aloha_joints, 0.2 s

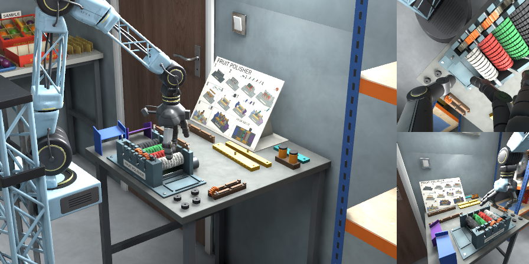R joints 21 2 4 133 -1 47 -58, 451 -130 136, -3 -1 -100, 75 66 -3, 32, tips 0 -28 176, 30 124 157, 0 27 178, -30 124 157. Torso joints 386. Base. Camera -761 -1801 1104, 57 72 -40, 78 -62 0
[0.374, 0.031, 0.065, 2.313, -0.025, 0.823, -1.012, 0.21, 0.000, -0.028, 0.176, 0.030, 0.124, 0.157, 0.000, 0.027, 0.178, -0.030, 0.124, 0.157, 0.386, 0.000, 0.000, 0.000]

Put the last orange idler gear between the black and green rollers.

[0.424, 0.131, 0.000, 2.243, -0.022, 0.787, -0.867, 0.21, 0.000, -0.029, 0.176, 0.030, 0.125, 0.157, 0.000, 0.027, 0.178, -0.030, 0.124, 0.157, 0.386, 0.000, 0.000, 0.000]
